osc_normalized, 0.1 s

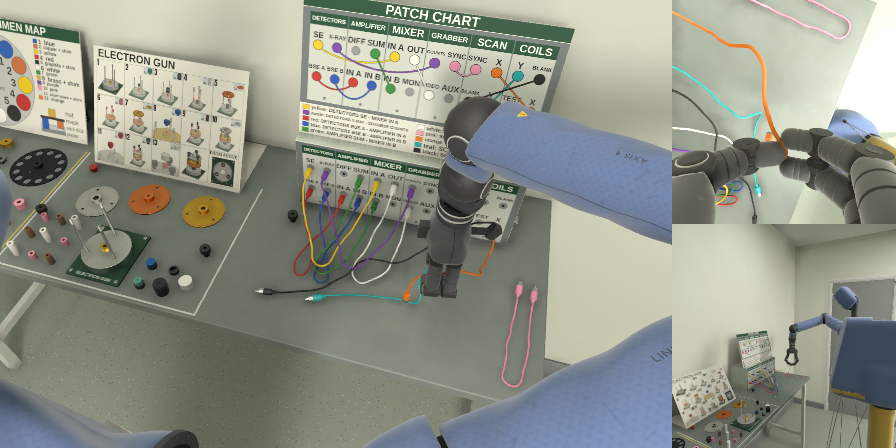R 629 -312 1026, -1 6 -100, -97 -22 0, 0, tips 0 -10 159, 15 6 161, -15 7 160. Base. Camera 24 -310 1843, 63 19 -75, 29 -96 0

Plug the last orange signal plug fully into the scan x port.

[-0.009, 0.012, -0.038, 0.000, 0.001, 0.107, 0.99, 0.000, 0.000, 0.000, 0.000, 0.000, 0.000, 0.000, 0.000, 0.000, 0.000, 0.000, 0.000]
